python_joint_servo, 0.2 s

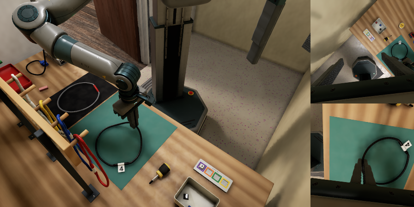R joints 61 62 -88 113 68 -74 20, 489 -366 50, 0 0 -100, 56 -83 0, 6. L joints 113 -2 -98 52 -67 97 -127, 696 -54 480, 0 0 -100, 0 -100 0, 128. Torso joints 791. Camera 960 -403 724, -62 17 -76, 28 96 -1
right.servo_j([1.064, 1.086, -1.530, 1.974, 1.179, -1.298, 0.344])
right.gripper.move(0.006)
left.servo_j([1.969, -0.026, -1.716, 0.903, -1.165, 1.697, -2.214])
left.gripper.move(0.128)
torso.move(0.791)

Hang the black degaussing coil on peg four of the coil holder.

right.servo_j([1.170, 1.163, -1.507, 2.056, 1.259, -1.387, 0.325])
right.gripper.move(0.000)
left.servo_j([1.970, -0.027, -1.715, 0.901, -1.165, 1.698, -2.215])
